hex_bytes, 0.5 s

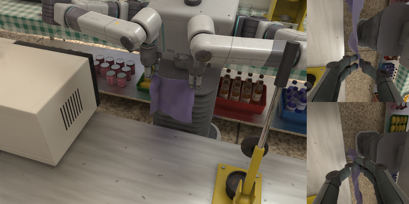R -3 593 835, 8 97 23, 30 -24 92, 0, tips 0 -7 147, 12 2 146, -12 5 149. L 156 593 784, 7 97 23, 30 -24 92, 0, tips 0 7 146, 12 -8 148, -12 -6 147. Camera 1602, 0 66 75, 100 0 0

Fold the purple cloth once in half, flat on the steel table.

800800800800800800FFF800800800800800800800800800800800800800800800FF1800800800800800800800800800
